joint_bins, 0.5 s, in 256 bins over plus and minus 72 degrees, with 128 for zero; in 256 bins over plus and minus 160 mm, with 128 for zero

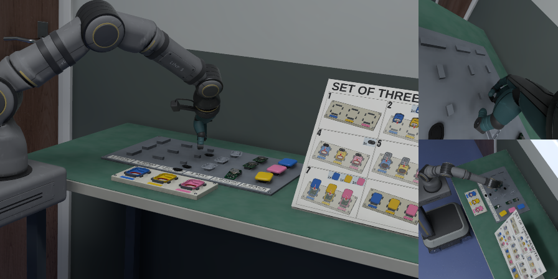R joints 55 47 27 79 17 43 -79, 530 -238 33, -2 -3 -100, 88 48 -4, 19, tips 14 17 91, 14 59 91, 6 37 62. Torso joints 484. Base. Camera -993 -1041 503, 86 44 -25, 47 -88 6

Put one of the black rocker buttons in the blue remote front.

118 135 121 118 128 121 145 53 128 133 128 127 131 129 128 128 129 128 128 128 128
